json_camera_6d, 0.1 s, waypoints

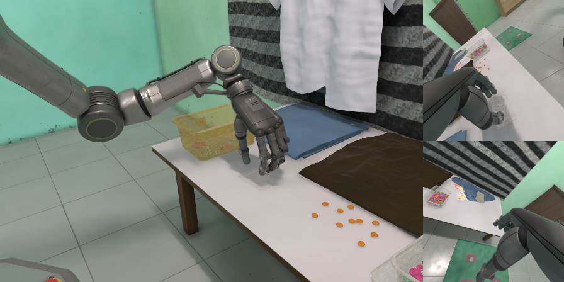R 167 98 26, 8 91 41, 98 -16 16, 114, tips 18 -13 147, 25 124 148, 5 125 149, -15 125 145, -33 123 122. L 104 52 856, 8 91 42, -56 -30 77, 47, tips 18 -23 148, 25 -88 149, 5 -88 149, -15 -89 145, -33 -92 130. Camera 454, -8 -91 -41
{"right": {"position": [0.167, 0.098, 0.026], "rotation": [-0.206, -0.389, 0.898, 0.975, -0.156, 0.157], "gripper": 0.114, "thumb": [0.018, -0.013, 0.147], "index": [0.025, 0.124, 0.148], "middle": [0.005, 0.125, 0.149], "ring": [-0.015, 0.125, 0.145], "little": [-0.033, 0.123, 0.122]}, "left": {"position": [0.104, 0.052, 0.856], "rotation": [-0.827, 0.294, -0.480, -0.557, -0.304, 0.773], "gripper": 0.047, "thumb": [0.018, -0.023, 0.148], "index": [0.025, -0.088, 0.149], "middle": [0.005, -0.088, 0.149], "ring": [-0.015, -0.089, 0.145], "little": [-0.033, -0.092, 0.130]}}

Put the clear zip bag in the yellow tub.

{"right": {"position": [0.167, 0.098, 0.027], "rotation": [-0.207, -0.388, 0.898, 0.975, -0.157, 0.157], "gripper": 0.114, "thumb": [0.018, -0.013, 0.147], "index": [0.025, 0.124, 0.148], "middle": [0.005, 0.125, 0.149], "ring": [-0.015, 0.125, 0.145], "little": [-0.033, 0.123, 0.122]}, "left": {"position": [0.105, 0.057, 0.858], "rotation": [-0.823, 0.296, -0.485, -0.562, -0.302, 0.770], "gripper": 0.047, "thumb": [0.018, -0.023, 0.148], "index": [0.025, -0.088, 0.149], "middle": [0.005, -0.088, 0.149], "ring": [-0.015, -0.089, 0.145], "little": [-0.033, -0.091, 0.130]}}
